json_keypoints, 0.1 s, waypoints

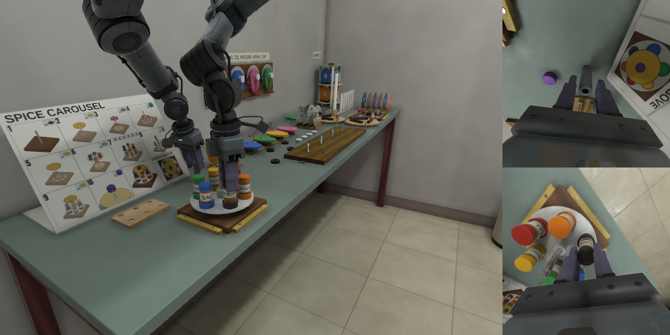R 174 27 882, 0 0 -100, -87 50 0, 28. L 446 -121 835, 0 -26 -97, 100 0 0, 36. Base. Camera -257 527 1164, 55 -76 -35, -81 -58 -3
{"right": {"points": [174.4, 27.6, 1002.3, 195.3, 15.5, 882.3, 153.5, 39.4, 882.3]}, "left": {"points": [445.5, -90.4, 951.3, 474.0, -121.3, 835.5, 417.8, -121.4, 835.3]}, "base": [0.0, 0.0, 0.000]}

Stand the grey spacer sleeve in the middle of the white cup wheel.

{"right": {"points": [175.1, 27.8, 998.3, 183.0, 22.4, 878.3, 165.8, 32.5, 878.3]}, "left": {"points": [446.0, -88.8, 952.0, 455.8, -120.7, 836.3, 435.6, -120.7, 836.4]}, "base": [-0.1, 0.2, -0.001]}
